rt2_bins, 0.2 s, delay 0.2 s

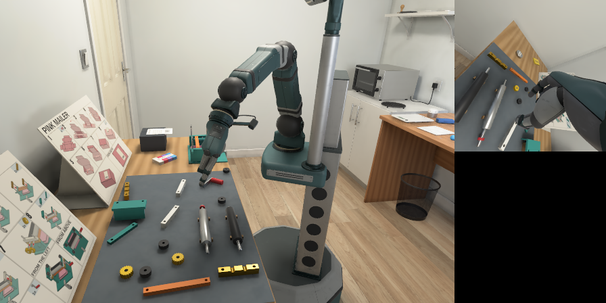R 204 627 167, 29 8 -95, -13 99 4, 31, tips 15 16 125, 16 80 126, 6 44 74. Base. Camera -57 1259 527, 28 -88 -39, -95 -31 1

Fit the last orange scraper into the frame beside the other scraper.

0 122 163 127 132 112 147 208 128 132 128 128 125 128 128 128 127 128 128 128
